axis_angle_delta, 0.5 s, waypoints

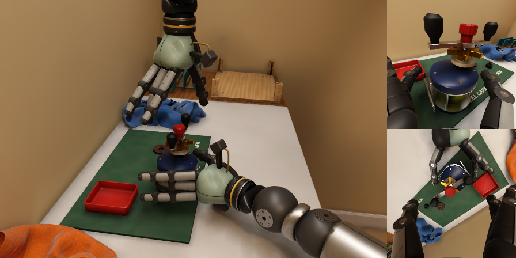R 589 -234 194, 0 1 -100, 62 78 1, 126, tips 0 -74 145, 23 99 132, 0 74 147, -23 102 129. L 584 -212 70, 81 -58 -8, -58 -81 0, 112, tips 0 66 145, 23 -102 129, 0 -64 147, -23 -102 129. Base. Camera 486 369 447, 10 -89 -44, -99 -13 3

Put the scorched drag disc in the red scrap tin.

right position: 2.5 -4.9 -0.6; rotation: 0.00 -0.01 1.00 10.7; gripper: 10.1; thumb: 0.0 1.4 -0.1; index: 0.0 0.4 -0.4; middle: 0.0 -1.8 -0.1; ring: 0.0 0.0 0.0
left position: -4.0 3.2 0.8; gripper: 11.3; thumb: 0.0 0.0 0.0; index: 0.0 0.0 0.0; middle: 0.0 0.0 0.0; ring: 0.0 0.0 0.0
base: 0.0 0.0 0.0
